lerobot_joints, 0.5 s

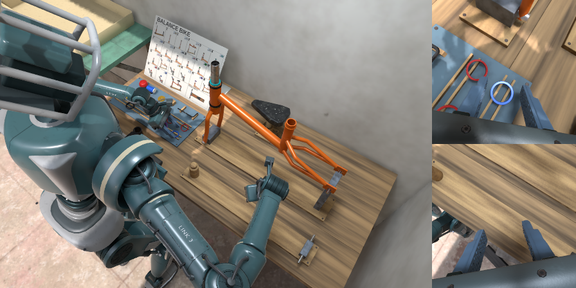R joints 88 107 -105 120 -85 57 -37, 317 -426 199, 26 26 -93, 71 -70 0, 54. L joints 42 40 -77 100 -122 43 -13, 420 56 47, 21 -54 -82, -94 -35 0, 49. Torso joints 399. Base. Camera -114 -582 1106, 45 35 -82, 61 -79 0
{"right_j1.pos": 87.7, "right_j2.pos": 107.0, "right_j3.pos": -104.7, "right_j4.pos": 120.0, "right_j5.pos": -84.8, "right_j6.pos": 57.2, "right_j7.pos": -37.0, "right_grip.pos": 49, "left_j1.pos": 42.0, "left_j2.pos": 39.9, "left_j3.pos": -77.0, "left_j4.pos": 100.4, "left_j5.pos": -121.9, "left_j6.pos": 43.5, "left_j7.pos": -12.7, "left_grip.pos": 44, "t1.pos": 399.0, "forward.pos": 0.0, "left.pos": 0.0, "turn_left.pos": 0.0}

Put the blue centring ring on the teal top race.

{"right_j1.pos": 87.7, "right_j2.pos": 107.0, "right_j3.pos": -104.7, "right_j4.pos": 120.0, "right_j5.pos": -84.8, "right_j6.pos": 57.2, "right_j7.pos": -37.0, "right_grip.pos": 49, "left_j1.pos": 40.9, "left_j2.pos": 38.9, "left_j3.pos": -77.4, "left_j4.pos": 98.1, "left_j5.pos": -122.2, "left_j6.pos": 41.9, "left_j7.pos": -13.9, "left_grip.pos": 44, "t1.pos": 399.0, "forward.pos": -0.1, "left.pos": 0.1, "turn_left.pos": 0.0}
